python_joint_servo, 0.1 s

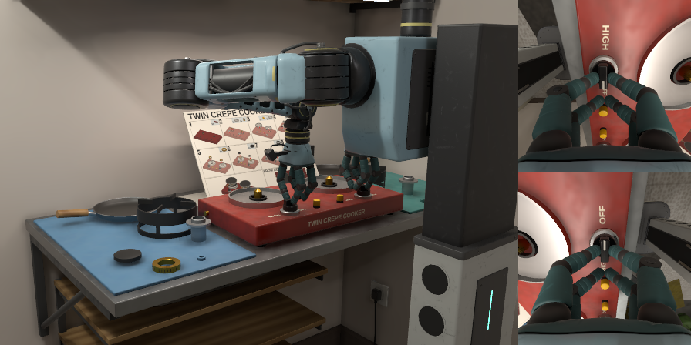R joints 56 50 -77 138 -114 96 86, 300 -130 99, 0 1 -100, -100 3 0, 9, tips 19 -12 131, 19 13 131, -19 7 129, -19 -8 129. L joints 86 38 -104 131 -103 80 93, 309 84 99, 0 0 -100, 100 -3 0, 9, tips 19 11 131, 19 -14 131, -19 -8 129, -19 8 130. Torso joints 714. Base. Camera -664 938 464, 77 -59 -23, -60 -80 1
right.servo_j([0.979, 0.876, -1.340, 2.404, -1.997, 1.677, 1.492])
right.gripper.move(0.009)
right.move_thumb(0.019, -0.012, 0.131)
right.move_index(0.019, 0.013, 0.131)
right.move_middle(-0.019, 0.007, 0.129)
right.move_ring(-0.019, -0.008, 0.129)
left.servo_j([1.503, 0.666, -1.812, 2.291, -1.804, 1.396, 1.620])
left.gripper.move(0.009)
left.move_thumb(0.019, 0.011, 0.131)
left.move_index(0.019, -0.014, 0.131)
left.move_middle(-0.019, -0.008, 0.129)
left.move_ring(-0.019, 0.008, 0.130)
torso.move(0.714)
base.move(0.000, 0.000, 0.000)

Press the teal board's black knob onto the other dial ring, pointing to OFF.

right.servo_j([0.980, 0.875, -1.339, 2.405, -1.995, 1.681, 1.495])
right.gripper.move(0.000)
right.move_thumb(0.019, -0.010, 0.130)
right.move_index(0.019, 0.011, 0.130)
right.move_middle(-0.019, 0.010, 0.130)
right.move_ring(-0.019, -0.011, 0.130)
left.servo_j([1.504, 0.665, -1.810, 2.291, -1.801, 1.398, 1.621])
left.gripper.move(0.000)
left.move_thumb(0.019, 0.010, 0.131)
left.move_index(0.019, -0.012, 0.130)
left.move_middle(-0.019, -0.010, 0.131)
left.move_ring(-0.019, 0.010, 0.131)
base.move(0.000, 0.000, -0.001)
